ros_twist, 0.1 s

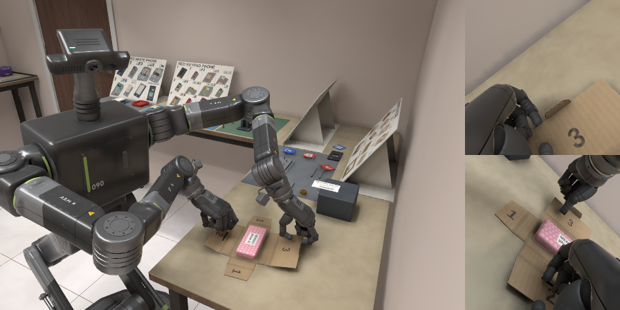R 342 181 11, 7 3 -100, 93 36 7, 15, tips 17 25 107, 17 67 108, 6 43 74, -10 40 66, -22 39 60. L 549 269 15, -3 -2 -100, -96 -26 3, 13, tips 17 -28 107, 17 -68 109, 6 -44 74, -10 -40 66, -21 -39 59. Base. Camera 859 -424 633, -56 71 -43, 79 62 0

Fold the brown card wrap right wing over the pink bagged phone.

right_twist: {linear: {x: 0.025, y: 0.004, z: 0.053}, angular: {x: 0.00, y: 0.00, z: 0.00}}
right_gripper: {position: 0.001}
right_thumb: {thumb_x: 0.005, thumb_y: 0.014, thumb_z: -0.004}
right_index: {index_x: 0.006, index_y: -0.014, index_z: -0.007}
right_middle: {middle_x: 0.000, middle_y: 0.000, middle_z: 0.000}
right_ring: {ring_x: 0.000, ring_y: 0.000, ring_z: 0.000}
right_little: {little_x: 0.000, little_y: 0.000, little_z: 0.000}
left_twist: {linear: {x: -0.028, y: -0.011, z: 0.063}, angular: {x: 0.00, y: 0.00, z: 0.00}}
left_gripper: {position: 0.011}
left_thumb: {thumb_x: 0.000, thumb_y: 0.000, thumb_z: 0.000}
left_index: {index_x: 0.000, index_y: 0.000, index_z: 0.000}
left_middle: {middle_x: 0.000, middle_y: 0.000, middle_z: 0.000}
left_ring: {ring_x: 0.000, ring_y: 0.000, ring_z: 0.000}
left_little: {little_x: 0.000, little_y: 0.000, little_z: 0.000}
cmd_vel: {linear: {x: 0.000, y: 0.000}, angular: {z: 0.00}}
